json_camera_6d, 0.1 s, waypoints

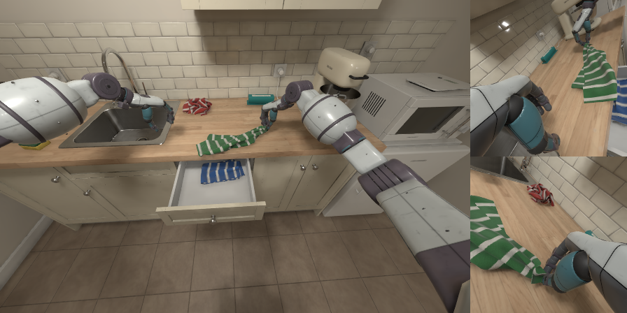R 181 -169 863, 0 72 70, -58 -57 59, 0, tips 23 54 153, 30 74 154, 6 65 156. L -332 -150 725, 6 64 77, -62 63 -47, 53, tips 22 -22 153, 30 -94 154, 6 -95 154. Base. Head -5 45. Camera 1448, 0 -71 -71
{"right": {"position": [0.181, -0.169, 0.863], "rotation": [-0.818, 0.403, -0.411, -0.576, -0.571, 0.585], "gripper": 0.000, "thumb": [0.023, 0.054, 0.153], "index": [0.030, 0.074, 0.154], "middle": [0.006, 0.065, 0.156]}, "left": {"position": [-0.332, -0.150, 0.725], "rotation": [0.785, 0.446, -0.429, -0.616, 0.630, -0.473], "gripper": 0.053, "thumb": [0.022, -0.022, 0.153], "index": [0.030, -0.094, 0.154], "middle": [0.006, -0.095, 0.154]}, "base": [0.000, 0.000, 0.000], "head": [-0.086, 0.785]}

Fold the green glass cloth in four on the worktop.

{"right": {"position": [0.180, -0.169, 0.862], "rotation": [-0.811, 0.410, -0.418, -0.585, -0.572, 0.574], "gripper": 0.000, "thumb": [0.023, 0.067, 0.148], "index": [0.029, 0.067, 0.152], "middle": [0.007, 0.057, 0.152]}, "left": {"position": [-0.299, -0.157, 0.744], "rotation": [0.704, 0.508, -0.497, -0.708, 0.553, -0.439], "gripper": 0.051, "thumb": [0.022, -0.023, 0.153], "index": [0.030, -0.094, 0.154], "middle": [0.006, -0.094, 0.154]}, "base": [0.000, 0.000, 0.000], "head": [-0.086, 0.785]}
